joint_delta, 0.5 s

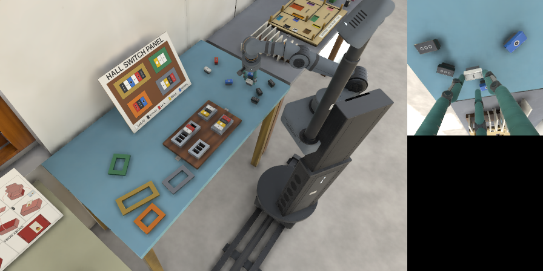R joints 77 -129 69 27 -162 -108 -67, 461 182 1012, 16 -24 -96, 45 88 -14, 51. Torso joints 841. Base. Camera -592 905 2219, 53 -22 -82, -36 -93 1

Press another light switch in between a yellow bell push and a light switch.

R109725472508575402723489 T503 B500500500
